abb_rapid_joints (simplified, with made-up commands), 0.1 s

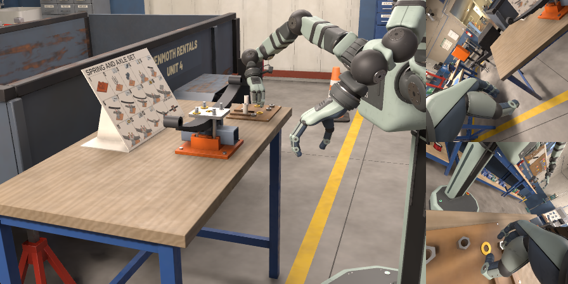R joints 136 56 -38 65 -63 -75 -96, 333 -527 835, 0 2 -100, -1 100 2, 22, tips 14 15 91, 13 63 92, 5 37 62, -8 34 55. L joints 168 10 -44 116 -36 -22 -37, 433 379 999, 0 0 -100, -97 25 0, 40, tips 37 -22 103, 17 -75 105, 6 -75 107, -11 -74 102. Torso joints 634. Base. Camera 791 1357 1388, -13 -93 -34, -99 15 -3
T_ROB_R: MoveAbsJ [135.7,56.3,-38.2,65.3,-63.0,-74.6,-96.2], v10, fine, tool0;
T_ROB_R: g_MoveTo 22.5;
T_ROB_R: Set_thumb [13.7,14.9,90.9];
T_ROB_R: Set_index [13.4,63.3,91.8];
T_ROB_R: Set_middle [5.3,36.6,62.3];
T_ROB_R: Set_ring [-8.1,34.1,55.3];
T_ROB_L: MoveAbsJ [167.6,9.8,-44.2,116.4,-36.2,-22.0,-37.4], v10, fine, tool0;
T_ROB_L: g_MoveTo 40.1;
T_ROB_L: Set_thumb [36.6,-22.0,103.0];
T_ROB_L: Set_index [16.6,-74.8,105.2];
T_ROB_L: Set_middle [5.7,-74.5,106.8];
T_ROB_L: Set_ring [-11.3,-74.1,102.5];
Set_torso [633.8];
Set_base [0.0,0.0,0.0];

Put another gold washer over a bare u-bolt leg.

T_ROB_R: MoveAbsJ [135.2,56.4,-37.9,65.1,-62.9,-74.4,-96.3], v20, fine, tool0;
T_ROB_R: g_MoveTo 22.3;
T_ROB_R: Set_thumb [13.7,15.0,90.9];
T_ROB_R: Set_index [13.3,63.3,91.7];
T_ROB_R: Set_middle [5.3,36.6,62.4];
T_ROB_R: Set_ring [-8.1,34.1,55.4];
T_ROB_L: g_MoveTo 39.9;
T_ROB_L: Set_thumb [36.7,-21.9,102.9];
T_ROB_L: Set_index [16.2,-74.0,105.1];
T_ROB_L: Set_middle [6.0,-73.6,106.6];
T_ROB_L: Set_ring [-11.2,-74.7,102.5];
Set_base [-0.3,0.0,0.0];
